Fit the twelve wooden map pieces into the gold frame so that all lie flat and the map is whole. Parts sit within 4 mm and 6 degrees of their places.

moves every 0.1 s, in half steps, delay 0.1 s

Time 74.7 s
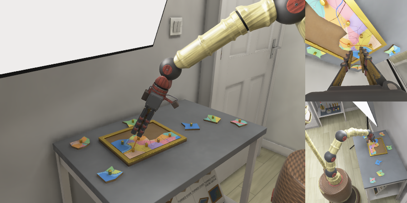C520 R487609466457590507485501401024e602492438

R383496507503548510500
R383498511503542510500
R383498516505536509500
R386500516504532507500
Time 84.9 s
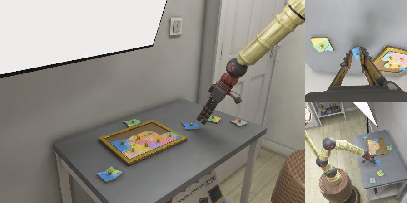C520 R567614505467591524441500420024e643477439

R616500542493570492500
R623500542493574492500
R627498545493576492500
R627500545492576493500
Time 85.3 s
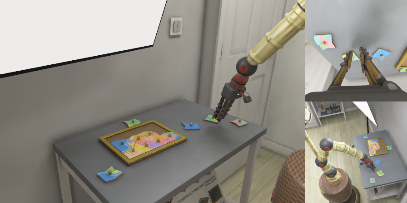C520 R590614513484594531410499456024e648475437

R614498543493568495500
R595498537494558497500
R569498526496542497500
R548500517498528496500
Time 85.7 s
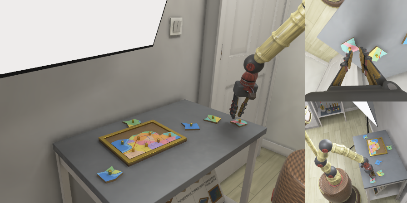C520 R610615520499596530400499499024e652476437

R525498509
R509498504501506497500
hold
R500496500500500500500
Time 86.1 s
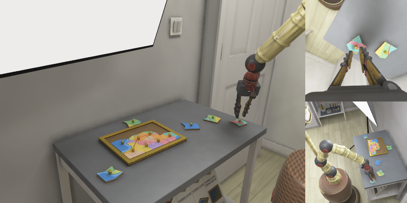C520 R615615522503596529400501508024e652476439

R502496499
hold
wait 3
R499498498
hold
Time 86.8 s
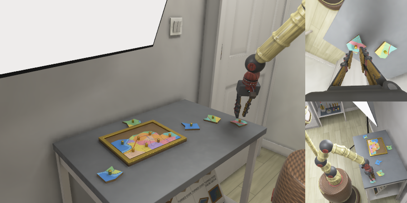C520 R615615522503596529400501507024e652476439

hold
hold
R501506497
R503516496
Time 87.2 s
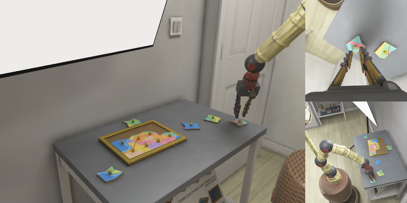C520 R614615522503596529400501507024e652476439

R504522498
R504522498
R502516499
R502510499
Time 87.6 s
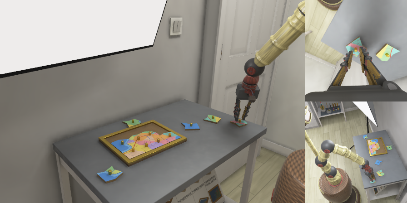C520 R615620522503596529400501507024e650477441

hold
hold
hold
R502498499500500500482
hold
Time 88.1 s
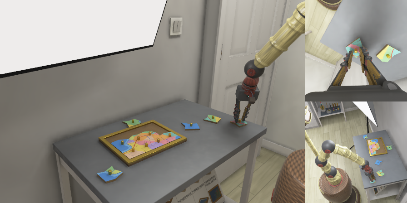C520 R615621522503596529400500507024e650478442

hold
R501496497
hold
hold
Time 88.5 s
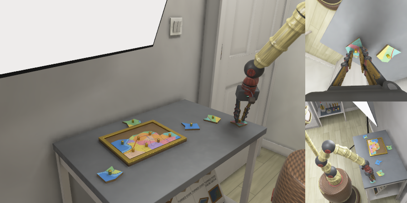C520 R615621522503596529400501507019e650478442

hold
hold
hold
hold
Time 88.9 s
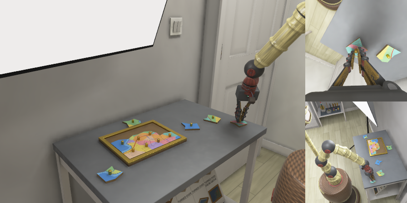C520 R615621522503596529400501507010e650478442

R502494499
R502482499
R499468498
R488462495500494500500
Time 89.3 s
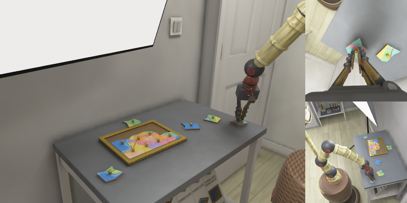C520 R615619522503596529400501507010e650478441

R469466489500484500500
R432476480500466500500
R396484472500452500500
R375492467500442500500
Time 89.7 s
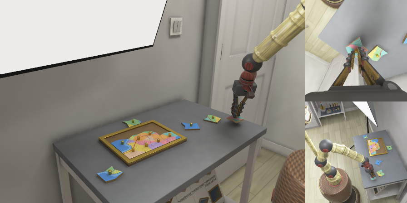C520 R606614519499596529400501492010e651476438

R372496465498438501500
R372498465499436503500
R372498465497436504500
R372498465497438504500
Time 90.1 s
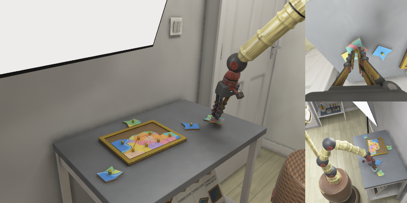C520 R580613513488596526412502452010e644477440

R372496465499438503500
R373492467499438503500
R373490467499436503500
R373486467499438503500
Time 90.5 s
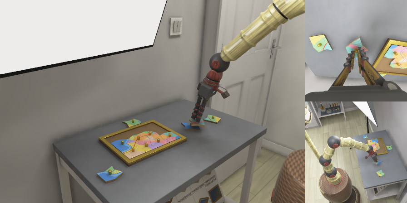C520 R554613506478596518440501420010e634479444

R373486467499438503500
R374488468499438503500
R376496469497440504500
R392502472497446504500
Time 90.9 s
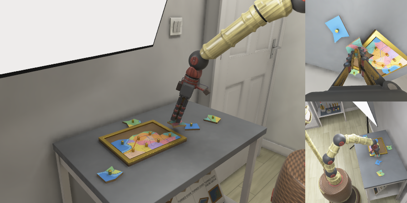C520 R529611499473596507478501402010e622484448

R411506478499456503500
R448512487499472503500
R479516495
R500512500
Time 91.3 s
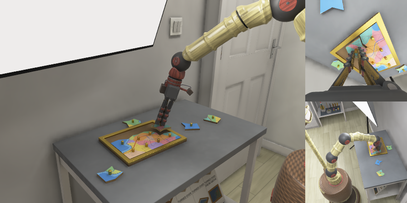C520 R513613495472596499504500400010e610490452

R503504501501500502500
R503498501
hold
hold
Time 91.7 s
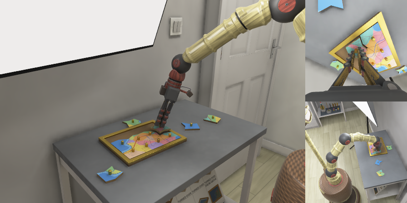C520 R513615495471596499504500400010e609491452

hold
hold
R505496502
hold
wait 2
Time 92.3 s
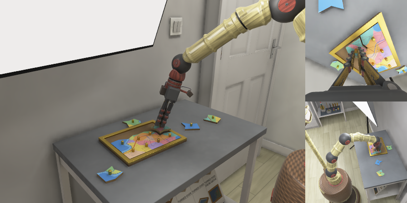C520 R513615495471596499504500400010e609491452

hold
R503502501
R503506501
R503510501
R503508501500498500500
R503506501
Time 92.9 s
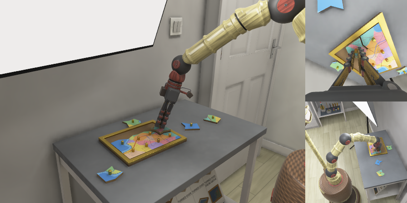C520 R513616495471596499504500400010e608492452

R504506498
R504504495
R504504495
hold
